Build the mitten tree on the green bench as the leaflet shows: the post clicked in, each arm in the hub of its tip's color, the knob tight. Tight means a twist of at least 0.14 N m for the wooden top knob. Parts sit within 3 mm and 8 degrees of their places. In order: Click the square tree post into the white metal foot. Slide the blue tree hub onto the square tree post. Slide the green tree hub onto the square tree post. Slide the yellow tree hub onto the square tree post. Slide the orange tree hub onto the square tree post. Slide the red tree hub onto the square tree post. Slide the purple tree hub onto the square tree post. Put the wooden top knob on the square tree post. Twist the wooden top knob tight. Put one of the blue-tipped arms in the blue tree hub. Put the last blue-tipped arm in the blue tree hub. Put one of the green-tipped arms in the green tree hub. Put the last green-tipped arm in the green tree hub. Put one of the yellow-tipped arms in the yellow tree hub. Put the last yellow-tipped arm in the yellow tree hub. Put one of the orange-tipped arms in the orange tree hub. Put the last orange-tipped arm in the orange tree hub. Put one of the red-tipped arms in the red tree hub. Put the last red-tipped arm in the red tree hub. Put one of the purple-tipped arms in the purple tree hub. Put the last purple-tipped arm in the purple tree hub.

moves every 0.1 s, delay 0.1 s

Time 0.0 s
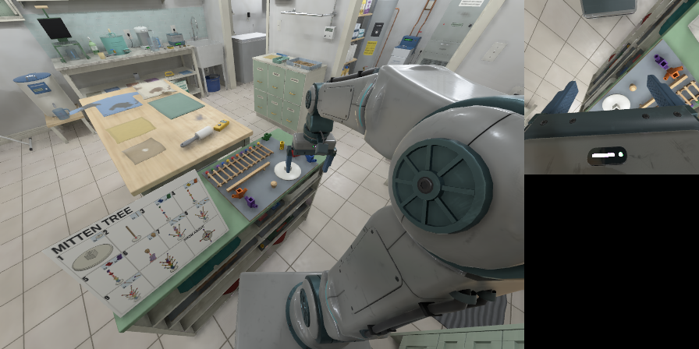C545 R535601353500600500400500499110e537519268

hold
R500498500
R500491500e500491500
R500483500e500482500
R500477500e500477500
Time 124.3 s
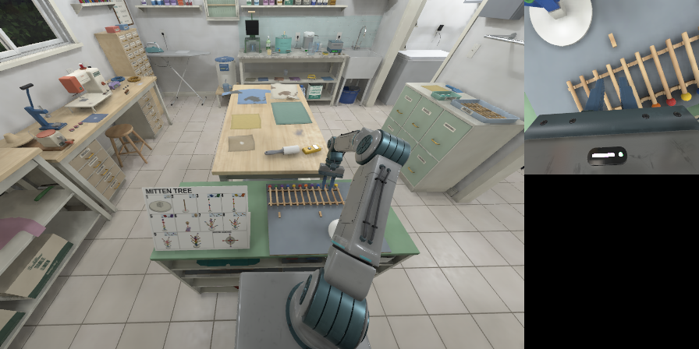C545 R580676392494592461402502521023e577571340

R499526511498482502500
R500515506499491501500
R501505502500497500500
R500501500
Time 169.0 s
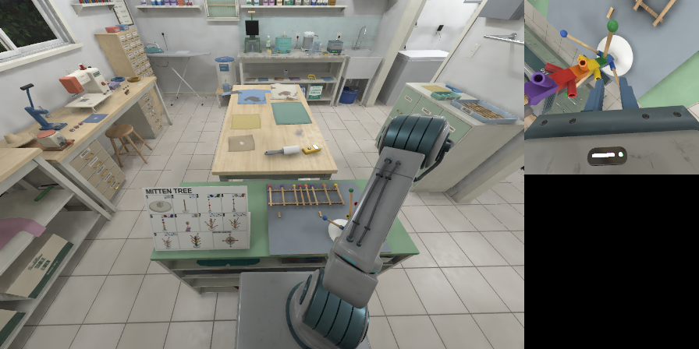C545 R613639366466590473557542571024e572551328

R457507528505455505500
R451514526504456507500
R448522524504457510500
R447527522504457512500
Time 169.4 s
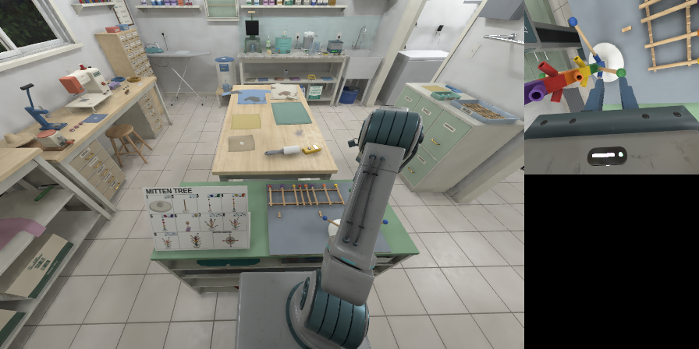C545 R597642376480591463506538592024e565551331

R449532520504457513500
R450535520504458513500
R452538520504458513500
R453540519503459513500
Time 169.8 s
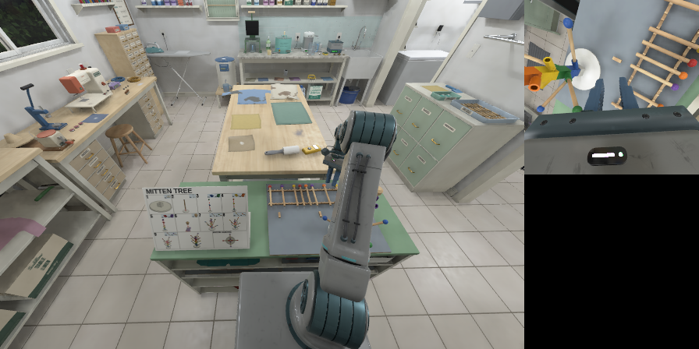C545 R572657386490590458437526573024e557558340

R454542519502459513500
R456543518502460513500
R461541516502464512500
R468537512501470510500
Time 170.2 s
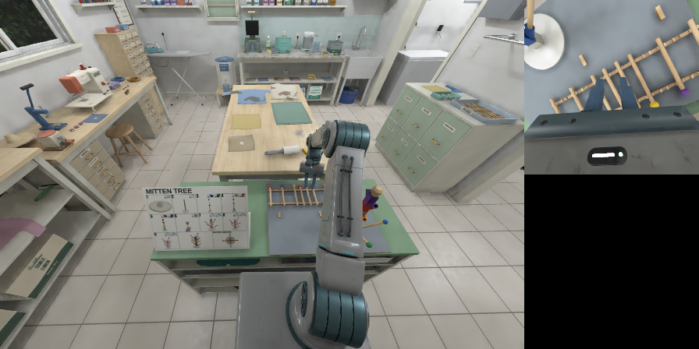C545 R555673392497590457405511530024e553567347

R479527509501480506500e495522511
R488518505500489503500
R496508502500496502500
hold
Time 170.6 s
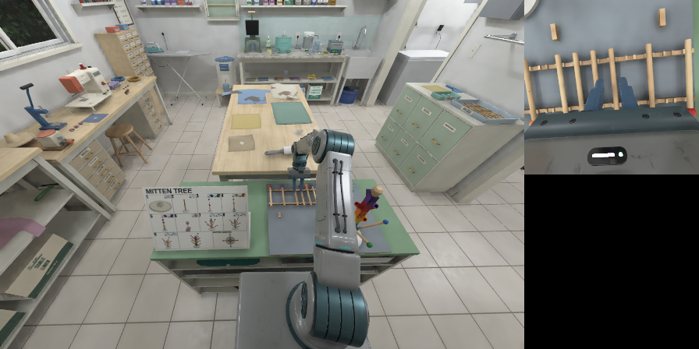C545 R545685397501590457400500498024e550578353

hold
hold
R500507499
R500514499
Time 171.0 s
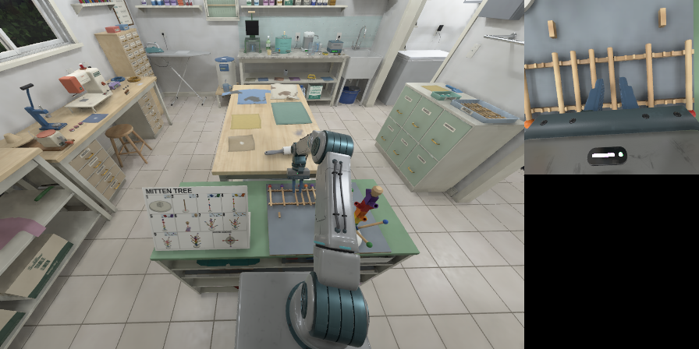C545 R545685397501591458400500498024e550578353

R500519500
R500519501
R500515500
R500508500500500500476
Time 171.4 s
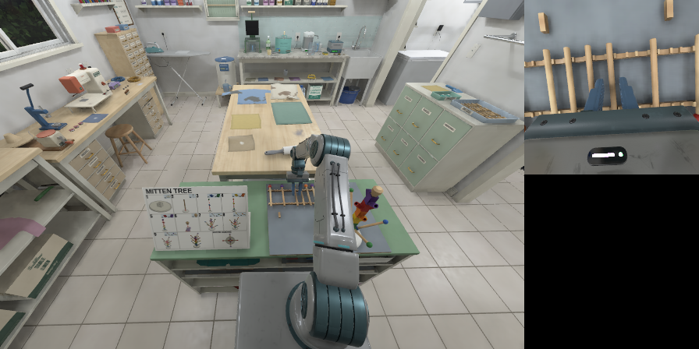C545 R545692397501590457400500498024e550583354

R500503500
hold
hold
R500499500
R500493500
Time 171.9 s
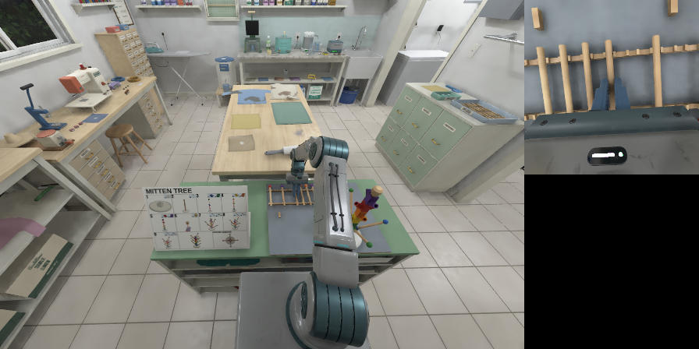C545 R545694397501590457400500498009e550584355

R501485500
R502478498501500500500
R505473497501501500500
R514465492502504500500
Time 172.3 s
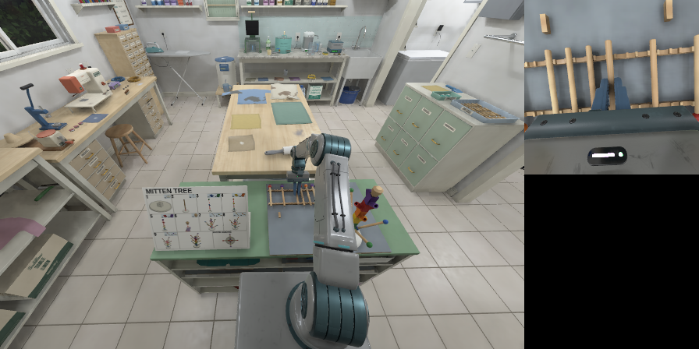C545 R545689396501591458400500498009e550580353

R524458487503506501500
R533453482505508501500
R538453480507509502500
R540455479508510502500
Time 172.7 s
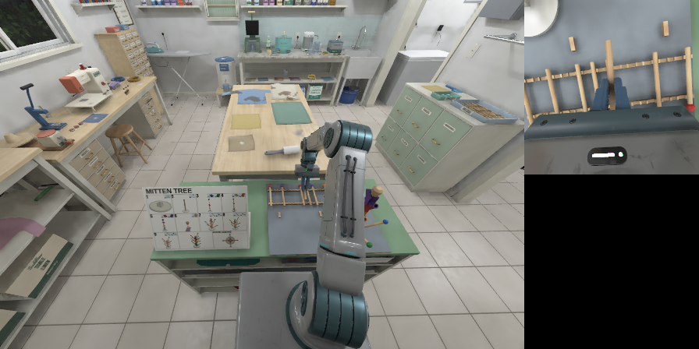C545 R554672392497593463400499506009e556564344

R542456479508510502500
R543458479510511503500
R545459479511511504500
R547460480514512504500
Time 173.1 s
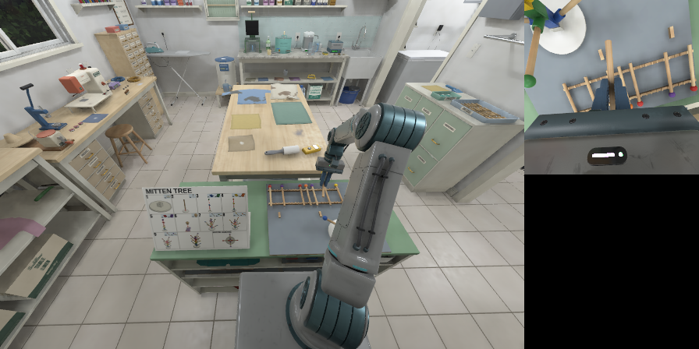C545 R572654383489597477402494520009e564546326

R547462482516512505500
R549466481520513506500
R551471480525514507500
R550480477530516508500
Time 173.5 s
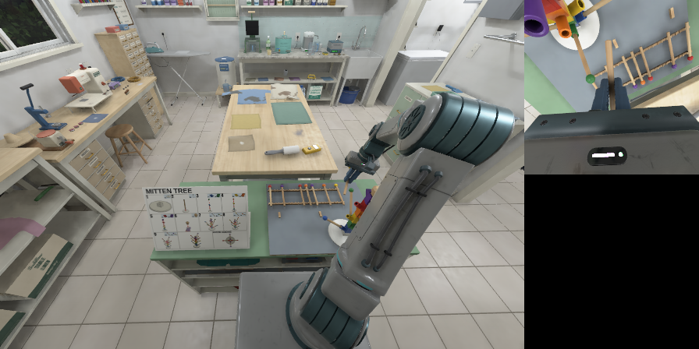C545 R595636374479597508410477536009e572533300

R547489474532517508500
R540500471532517507500
R533509468531517506500
R525517464528517506500
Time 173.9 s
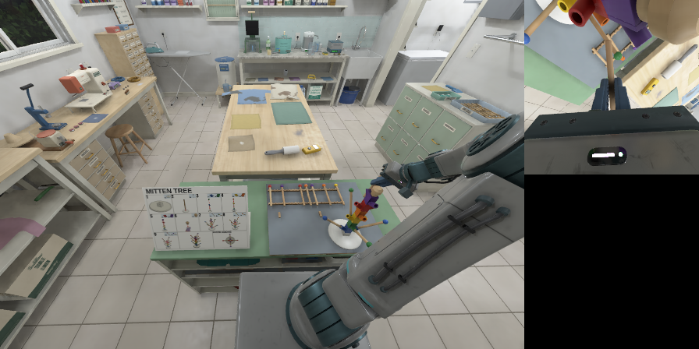C545 R612632364476583550421453541009e577530285

R520522462526515506500
R513525465523513505500
R507526469520511505500
R500520480513507503500
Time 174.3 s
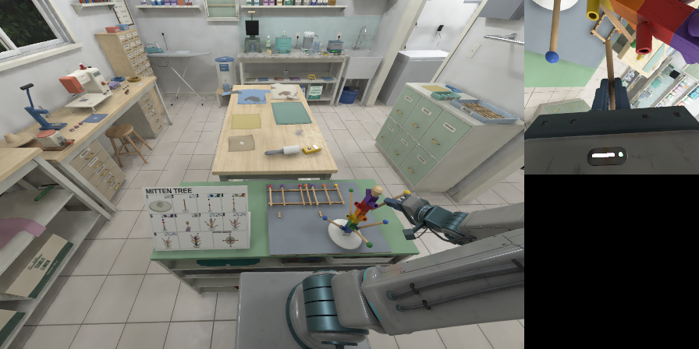C545 R620643348486554583437431534009e596540262

R496513490507503502500
R496506497
hold
R500500500
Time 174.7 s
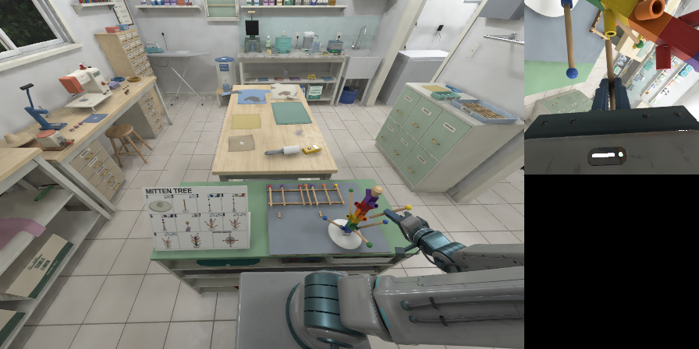C545 R619647343489545589440426530009e600544258

hold
hold
R498500500
R495500500
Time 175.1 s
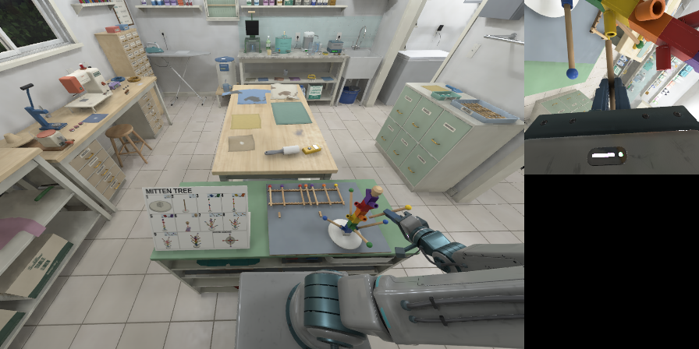C545 R619647343489545589440426530009e600544258

R494500500501501500500
R495500500
R496502500
R496503500
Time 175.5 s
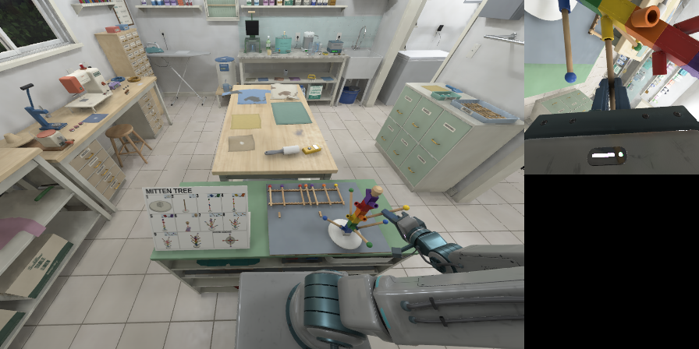C545 R617647343489544589440426530009e600543258

R496503501
R496503501
R496503501
R496504500
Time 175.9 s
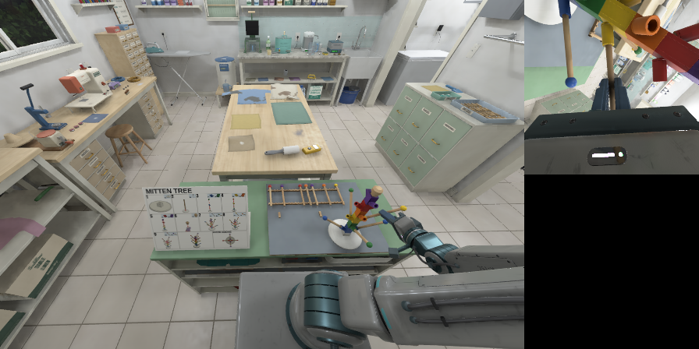C545 R615649344489544589440426530009e601544258

R495504500500499500500
R495504500
R495504501
R495504501
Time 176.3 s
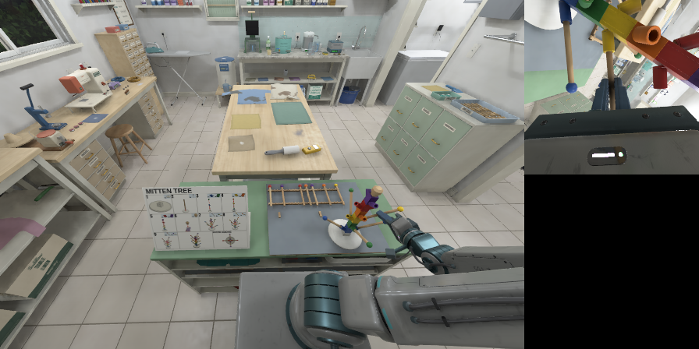C545 R614651344489544589440426529009e602545258

R496503501
R496503500
R496503500
hold
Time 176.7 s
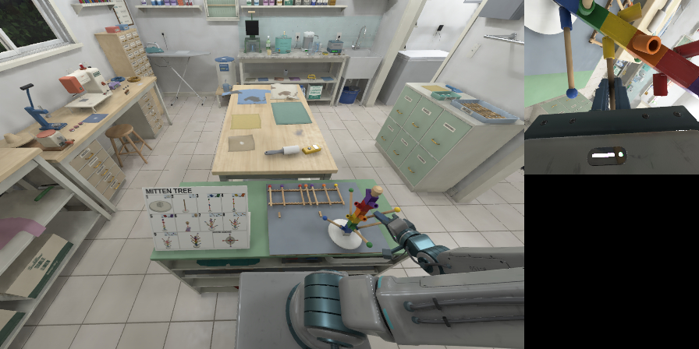C545 R612652344489544589440426529009e603546258

hold
hold
R500500500500500500500
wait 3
R499500500500500500515
hold
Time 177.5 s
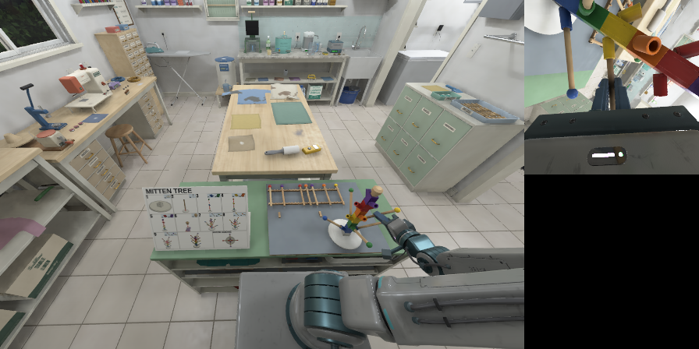C545 R612652344489544589440425529009e603546258

hold
hold
R501499498
R501496491499499500500
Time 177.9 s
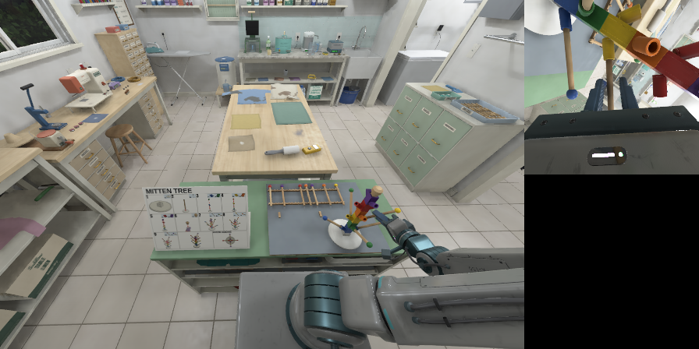C545 R612652343489544589440425529024e603546258

R502490483
R503482478497497499500
R506472479493492498500
R510458489487484496500
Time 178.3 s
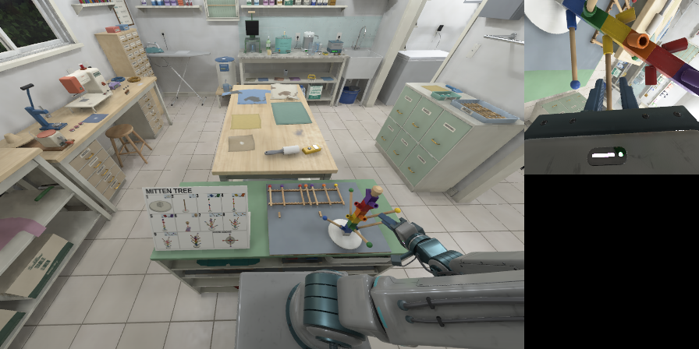C545 R613646336486547587439427530024e597541256

R513453503481477495500
R512461522476473494500
R509479538474473492500
R504501551475476491500
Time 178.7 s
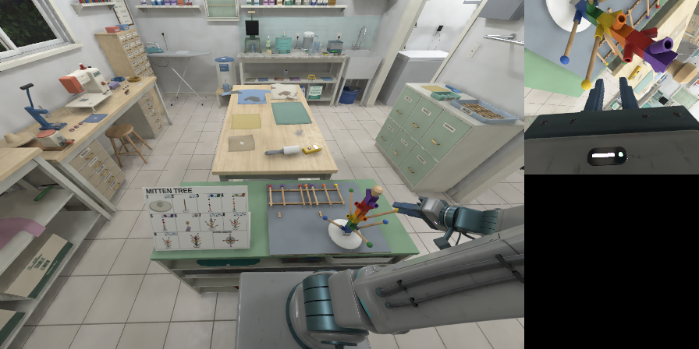C545 R618630340466570562424441525024e582530267

R499519555477480490500
R495531555479484489500
R492539552481487488500
R490544549483488487500
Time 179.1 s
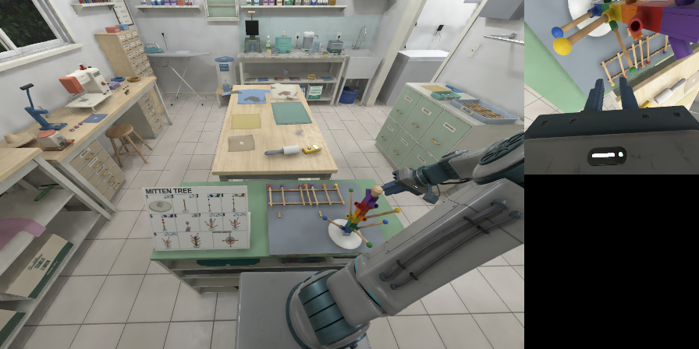C545 R617638362465590525410460518024e588537289

R489547546484489487500
R488550543485490487500
R487552540485490488500
R486552538486490488500
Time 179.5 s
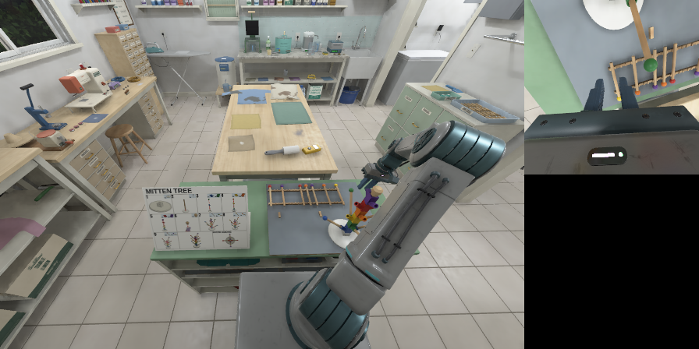C545 R613658381480598498402481510024e588551315

R486552536487491489500
R487549531488492490500
R490542524490494492500
R493530515494496495500
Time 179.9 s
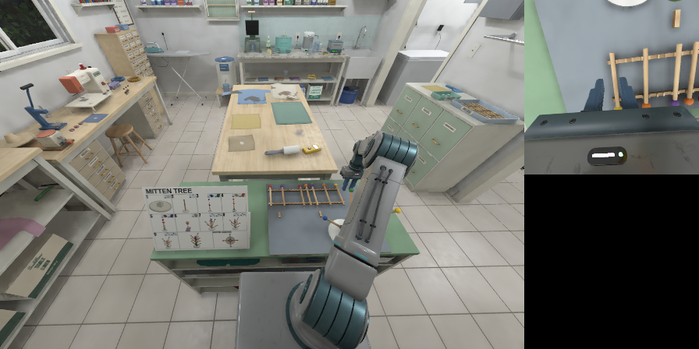C545 R607679395496597478400496500024e581571338

R496518507497498497500
R499507502
hold
R500500500
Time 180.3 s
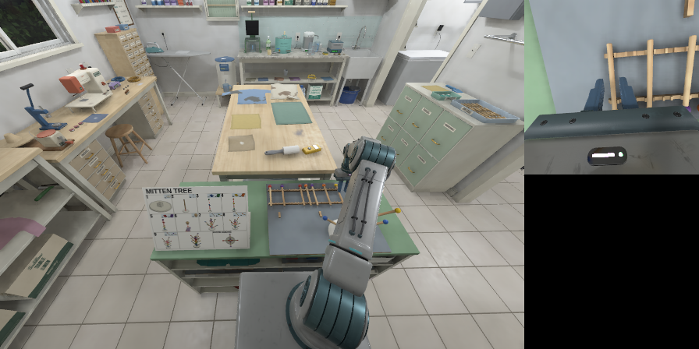C545 R606685398501597474400500498024e577581345

hold
R500503500
R500509500
R500515501
R500519501
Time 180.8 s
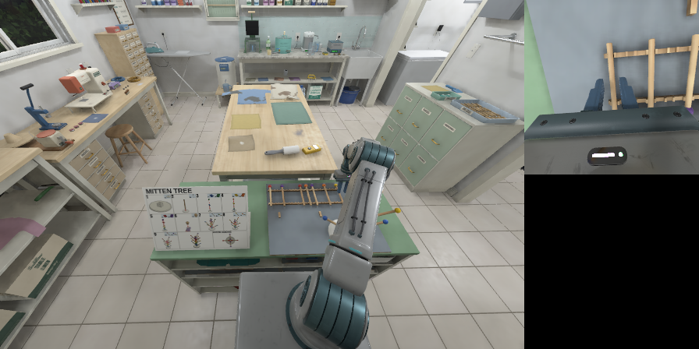C545 R606688398501597474400500498024e577582346

R499519500
R499514500
R500507500500500500476
hold
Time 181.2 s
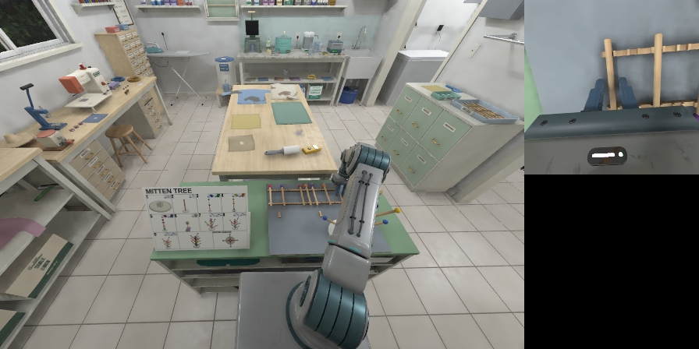C545 R606695399501597474400500498024e578587347

hold
hold
R500497500
R500491500
R500483500
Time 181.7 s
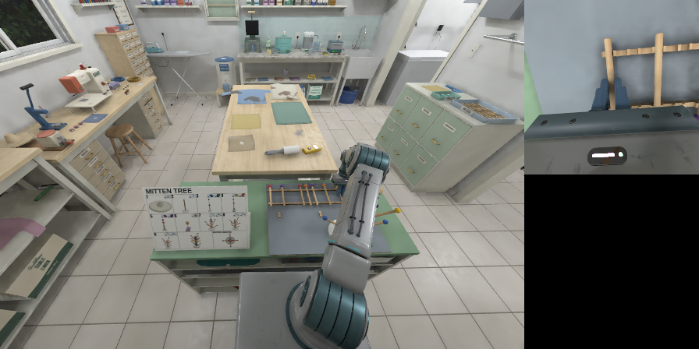C545 R606694399501597474400500498009e578587347

R498477499500498500500
R493474498498493502500
R483473494494483506500
R474475490490472509500
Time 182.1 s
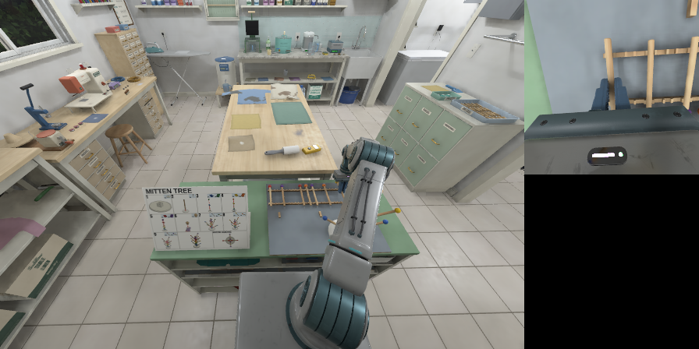C545 R605686398501596473400499493009e577581345

R467478485488464513500
R464479481488461516500
R464479476488460518500
R465477470488461520500e499480490
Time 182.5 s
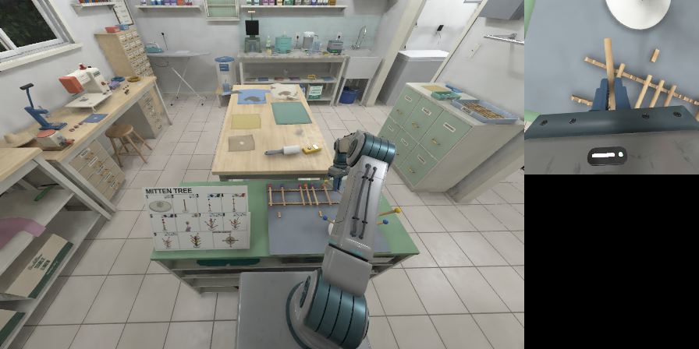C545 R592676392501591460417478449009e573575344

R466474464488462522500
R469471458488464525500
R472468452487467528500
R477467447485471531500
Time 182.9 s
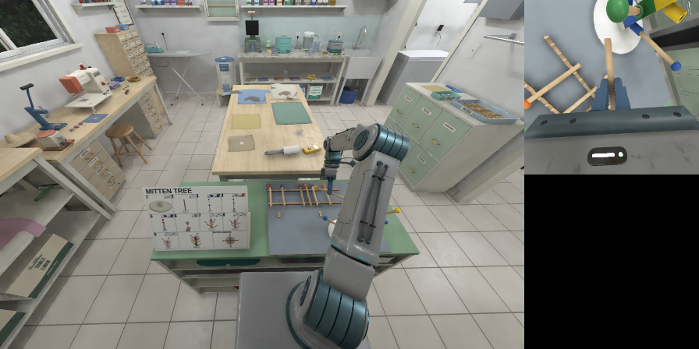C545 R578665377501584445468448421009e573565338

R484467444483474534500
R490469446483478535500
R496475452484484532500
R502484463487490525500
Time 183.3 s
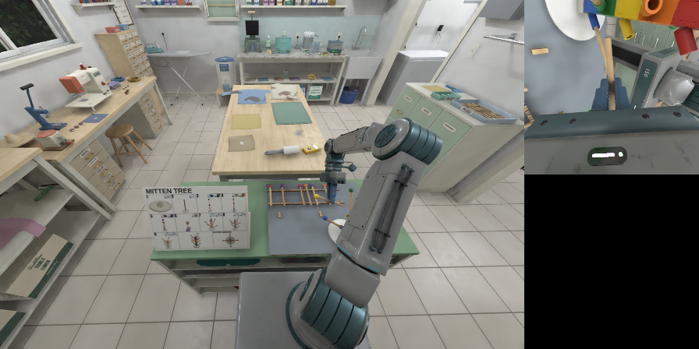C545 R570651355490567427528431433009e579557329

R506495477492495516500
R507501489496498508500
hold
hold
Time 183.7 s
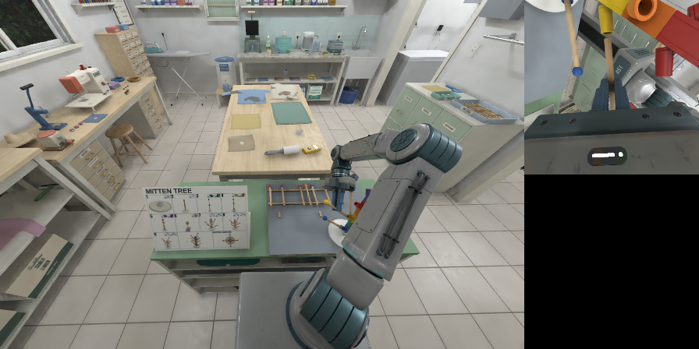C545 R572648344483554418552434446009e585559326

hold
hold
R502499501
R504500501
R504501501
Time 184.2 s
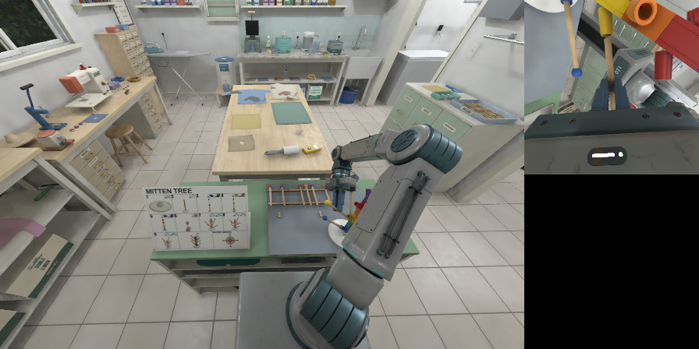C545 R572648344483554417552434446009e586559326

R503502500
R503502500
R504503499
R504504499
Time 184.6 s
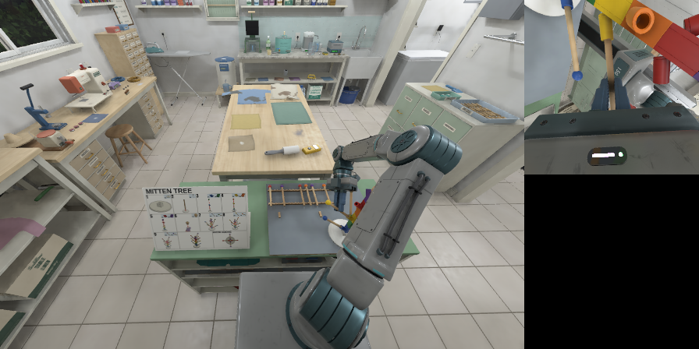C545 R574648344483554417552434446009e586560326

R504504499
R504504500
R505504500
R505504500
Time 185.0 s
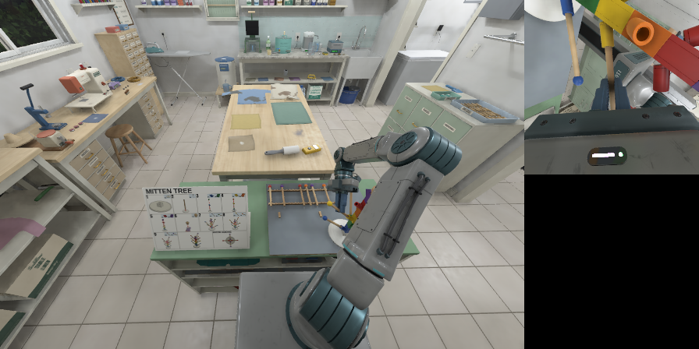C545 R576650344483554417552434446009e587561326

R504503499
R504503499
R504504499
R505504500
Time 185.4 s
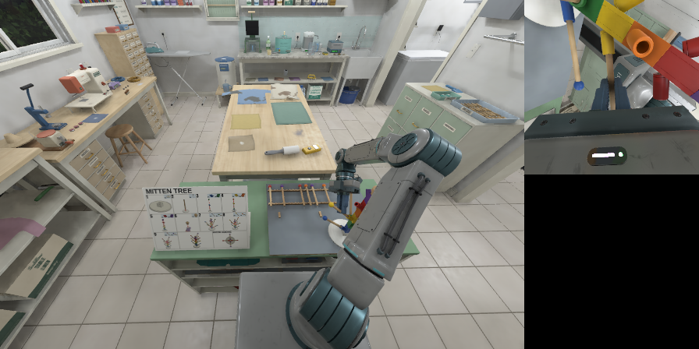C545 R578651344483554417552434446009e588562326

R503503500
hold
hold
R500500500
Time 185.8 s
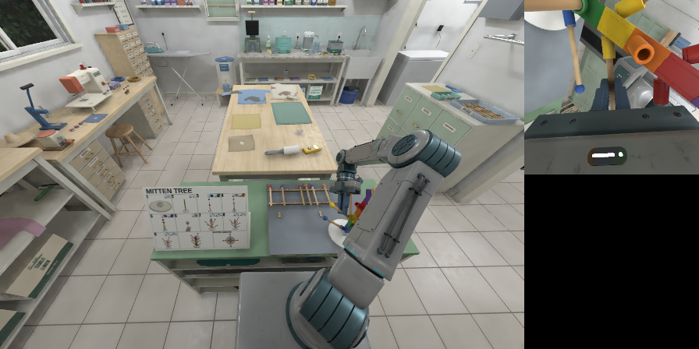C545 R578652344483553417552434446009e589563326

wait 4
R500500500500500500515
hold
hold
hold
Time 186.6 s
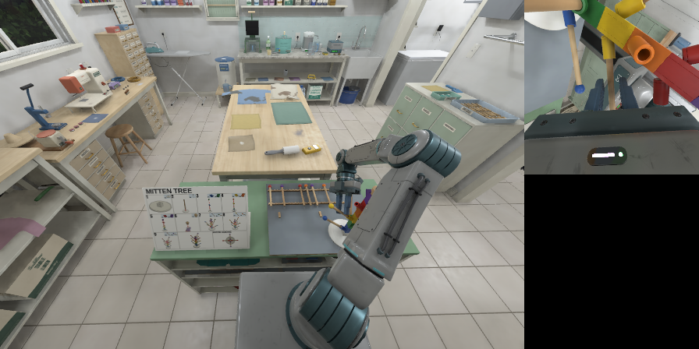C545 R578652344483554417552434446024e589563326

R501498503
R503494509
R504492516501501499500
R504493523502503495500
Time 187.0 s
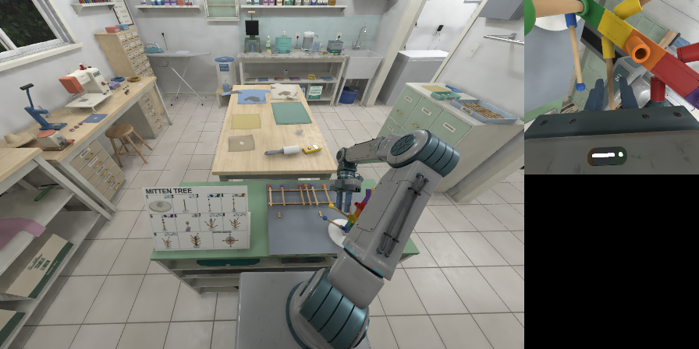C545 R580650347482554418551434445024e588563327

R503499525505509488500
R501510526509517479500
R500519525511524472500
R499526525512529469500
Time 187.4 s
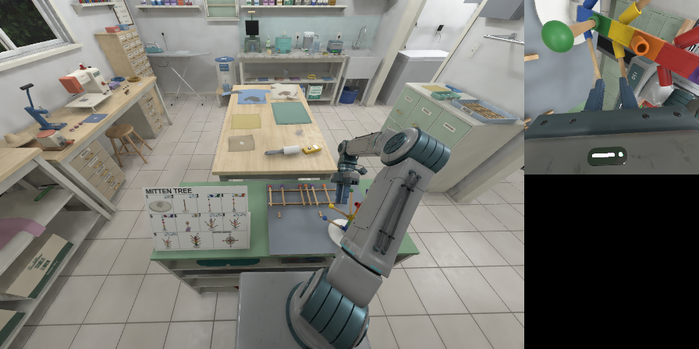C545 R580653357482565426525431432024e585563329

R500530526512532468500
R503531528510535469500
R506530533507536470500
R510529538504537471500
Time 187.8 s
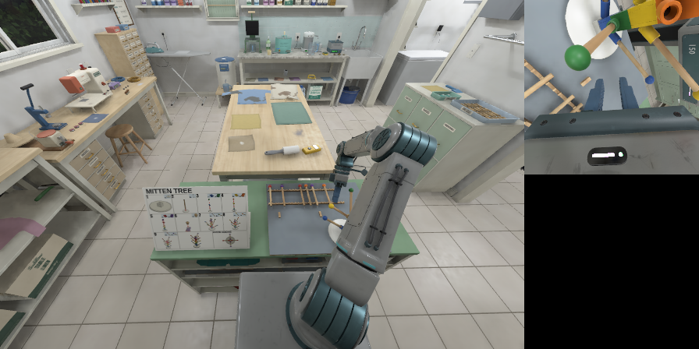C545 R581667371486584447452448430024e578562334

R512528541502538471500
R513526543501538471500
R512524542502536472500
R509522538503533475500
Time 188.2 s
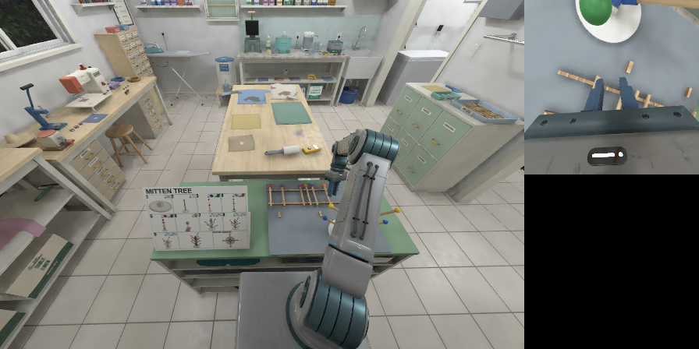C545 R586677386493588454410474464024e572571343

R507519530503526480500
R504517519502517487500
R502512510501509494500
R501506504501503498500
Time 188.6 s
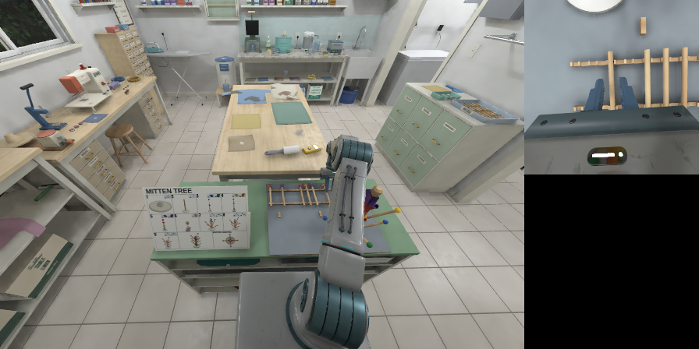C545 R588685397501590457400499496024e566584351

hold
hold
R500506500500500500500
R501514500
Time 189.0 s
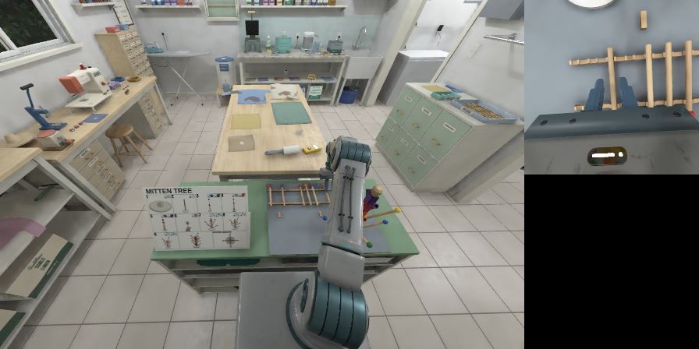C545 R589686398501591458400500497024e566585352

R500520500
R500520500
R500515500
R500509500500500500476
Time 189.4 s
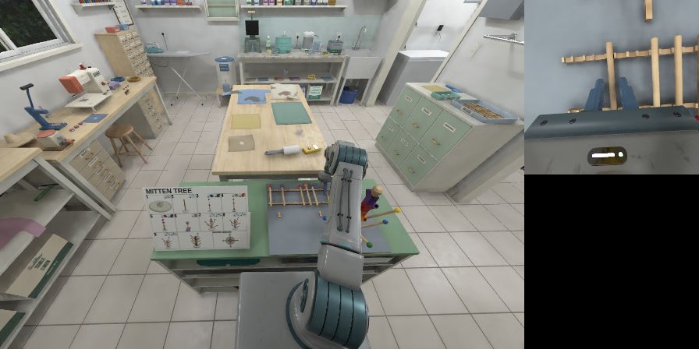C545 R589694398501590457400500497024e566592353

R500504500
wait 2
R501500500
R500494500
R500486500
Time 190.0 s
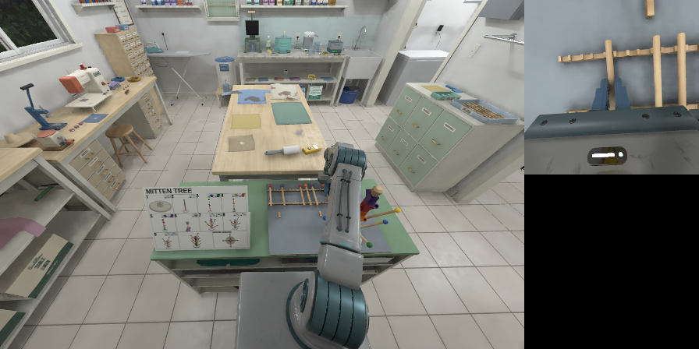C545 R589695398501590457400500497009e566592353

R500478499
R499472498501500503500
R496462493503500512500
R493452487505499521500
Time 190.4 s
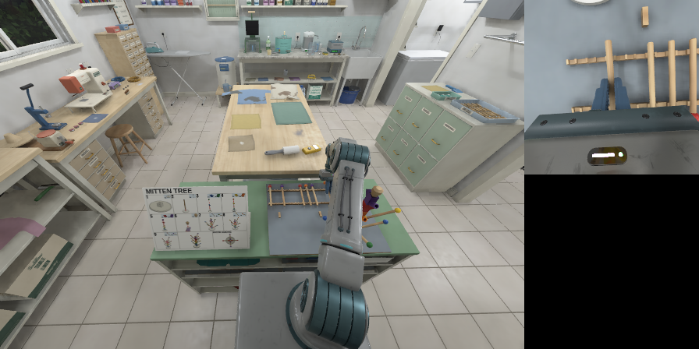C545 R589687398500591458400499497009e566586351

R492445480509497531500
R492442474513494538500
R496441470517493540500
R502442467520492538500
